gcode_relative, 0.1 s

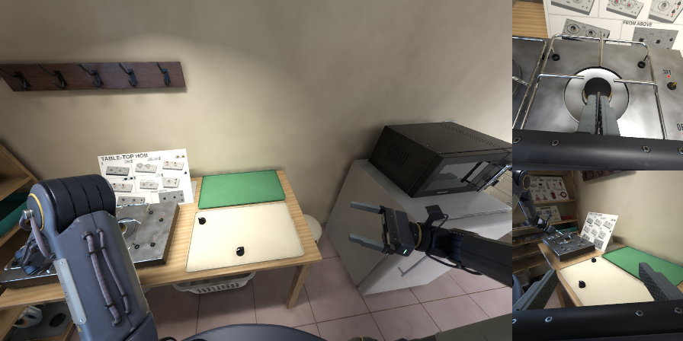R 364 -276 315, 41 90 -12, 91 -41 3, 110. L 428 584 138, 74 13 -66, 17 -99 0, 5. Base. Camera 59 2 727, 79 1 -61, 2 -100 0

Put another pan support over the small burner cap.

T2 G91 G1 X0.0 Y0.1 Z-0.6 A0.0 B0.0 C0.0 S0.0
